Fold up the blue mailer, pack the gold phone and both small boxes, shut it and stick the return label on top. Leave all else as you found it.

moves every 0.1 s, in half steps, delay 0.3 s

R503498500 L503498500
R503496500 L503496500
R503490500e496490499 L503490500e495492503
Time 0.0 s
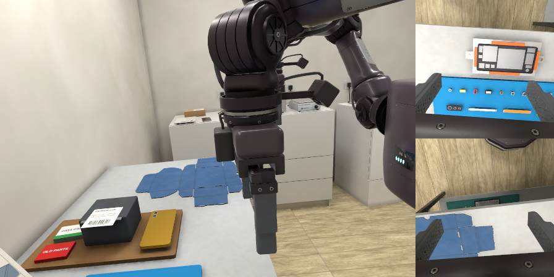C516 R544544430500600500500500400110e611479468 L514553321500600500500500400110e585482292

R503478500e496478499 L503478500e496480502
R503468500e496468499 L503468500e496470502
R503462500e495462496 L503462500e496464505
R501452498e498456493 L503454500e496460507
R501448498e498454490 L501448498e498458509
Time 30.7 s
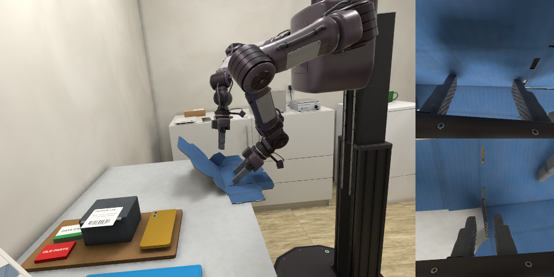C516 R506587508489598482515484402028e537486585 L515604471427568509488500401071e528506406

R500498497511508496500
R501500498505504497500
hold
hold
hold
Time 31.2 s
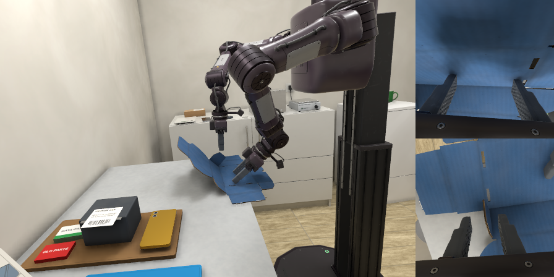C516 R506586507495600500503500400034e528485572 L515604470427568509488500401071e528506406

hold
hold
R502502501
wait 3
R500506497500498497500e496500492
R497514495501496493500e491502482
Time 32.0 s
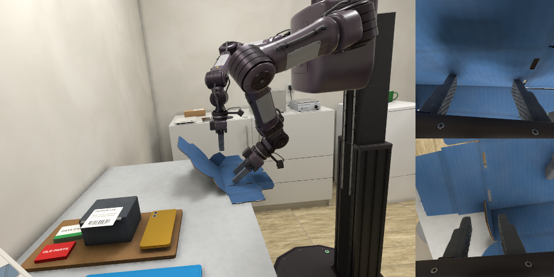C516 R506587508496600500503500400034e528485571 L515604471427568509488500401071e528506406

R495524491502494486500e486512470
R498534490501492480491e484518463
R498542493500494484500
R498544496501496493486
R501538498
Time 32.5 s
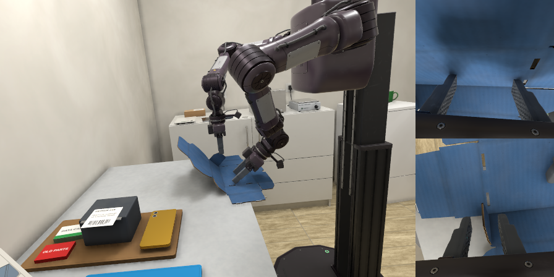C516 R506591506504600501506500400034e526486567 L516604471427568509488500401071e528506406

R500528500
R500514500
hold
hold
R501500498500500500480
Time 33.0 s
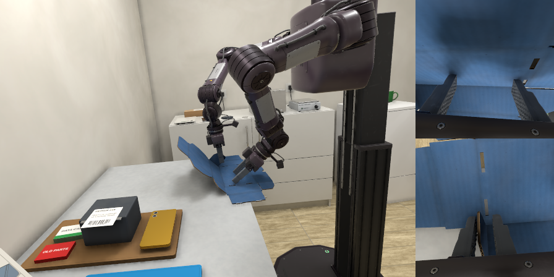C516 R505601506509600501509500400020e524492562 L515604471427568509488500401071e528506406

hold
R500500500
hold
L505520497500500494494
R502500501500500506500 L505512497
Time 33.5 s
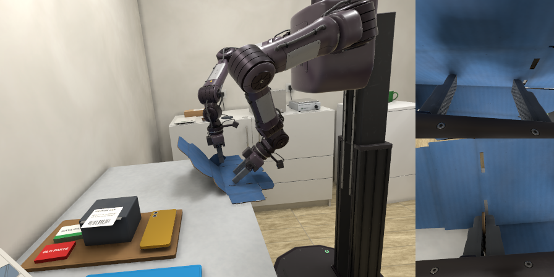C516 R505601506509600501509500400002e524492562 L515604471427568509488500401071e528506406

R503502500500500513500 L505502497500502494476
R504504501498500524500 L504482498
R507506501497500531500 L506464500498502496476
R513508500496500536500e517522533 L521462497493508496500
R516508500498500537500e518532531 L538476495487514497500
R514510502496500539500e523538532 L552490494483522496500
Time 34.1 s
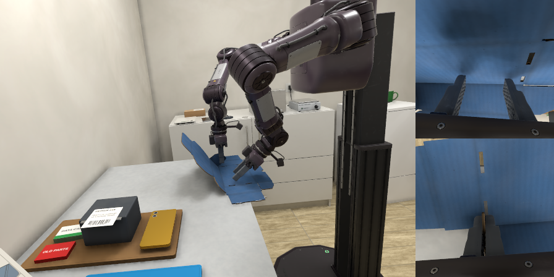C516 R505601506496600500509500400002e525492565 L516602470429569509487500401041e529506404

R510510501496498539500e529548534 L562500492478526492495
R510510501496500539500e534554537 L566504490475528492500
R510510501498500537500e529542527 L566506490477528493494
R510510501498500530500e520524517 L564508496477530493500
R507510501499500520500e511514509 L561512502476528491488
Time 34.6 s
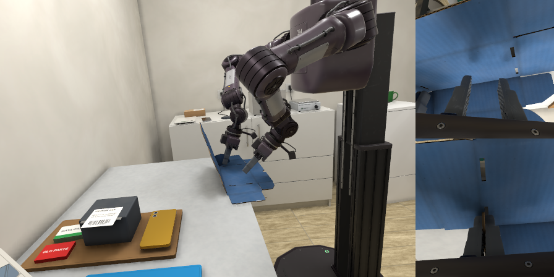C516 R508603506461592496509500400002e531501575 L528598468435575511469486406034e532508396

R504516501499500510500e501508498 L555516512476528491500
R503520500 L549520520477528493491
R503522500 L545522525477528493500
L542522525478526492495
L530516517484520494500
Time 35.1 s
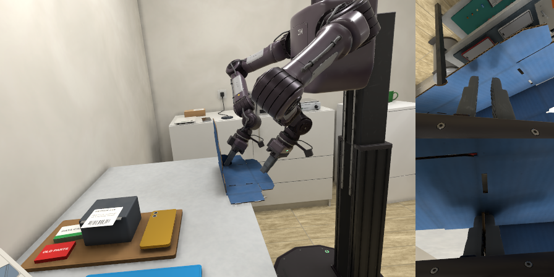C516 R509605506443582495508500400002e536507580 L544601469443582510443470424009e540520393

L519510511490512497500
L509504505496506499500
L504500501
hold
hold
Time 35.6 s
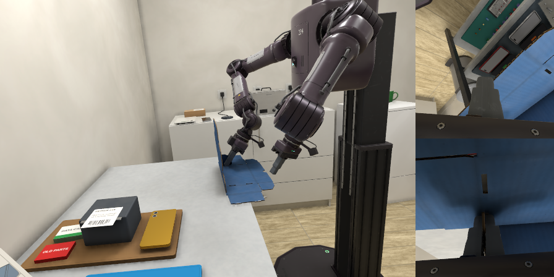C516 R509605506442582495508500400002e536507579 L553605474449586507429463441000e551535394

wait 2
L500500500
hold
L499500502
hold
L500500500
hold
L498508499
L497522495500502500500
L492528494500504500500
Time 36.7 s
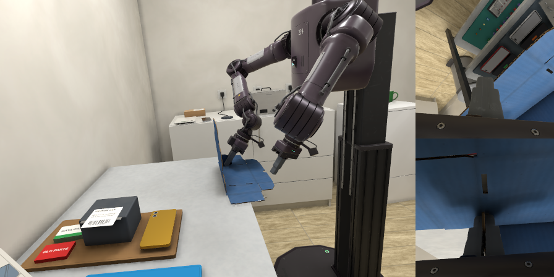C516 R509605506442582495508500400002e536507579 L553605474449586507428463441000e551536394

L486526491500504500500
L486510491
L488482495
L490462497
R503522500501498498500 L484456497
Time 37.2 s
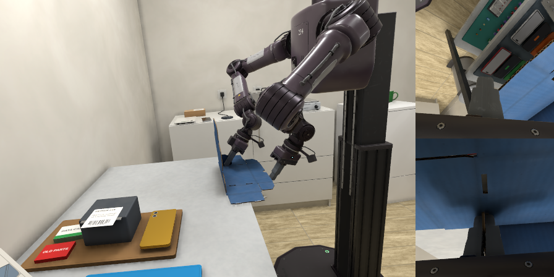C516 R509605506442582495508500400002e536507579 L551611473449585509427462443000e542529400

L474458499e540520465
L463464500e532514477
L453470503e525512482
R504522501 L449474504e523512485
L449480504e513508490
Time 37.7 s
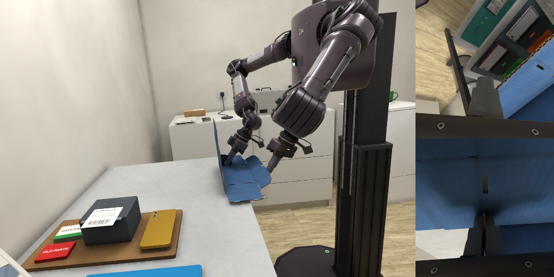C516 R509605506442581495507499400002e536507580 L547601472450586509427463443000e550532391

L449486502e500498494
L448494500e479482498
L448502500e463468498
L453510500e457462501
L462516499e463462500
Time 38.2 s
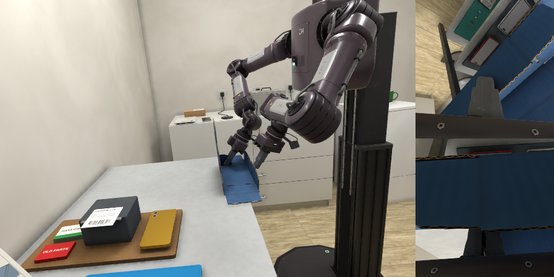C516 R509605506442581496507500400002e536507579 L535596472450586509427463443000e557535387

L473520501e470468501
L484520500e477476502
L492516501
hold
hold
